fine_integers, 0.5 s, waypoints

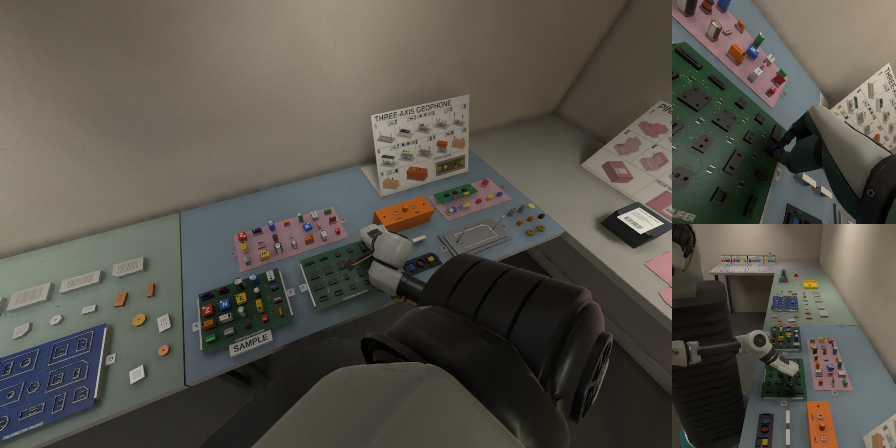R 308 -423 47, 0 -18 -98, 94 -33 6, 0, tips 15 38 124, 16 54 126, 6 45 63, -10 43 56, -22 41 51. Base. Head -41 52. Camera 46 -55 737, 47 -41 -78, -66 -75 0
30838,-42262,4738,24439,17161,-1582,0,1483,3823,12401,1623,5397,12569,626,4504,6283,-991,4336,5567,-2175,4139,5072,0,0,0,-7200,8995

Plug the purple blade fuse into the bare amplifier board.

30823,-42438,4505,24835,16637,-1620,14,1583,4735,12134,1722,4522,12267,623,4498,6262,-1002,4362,5545,-2139,4139,5075,-6,11,2,-7196,8995
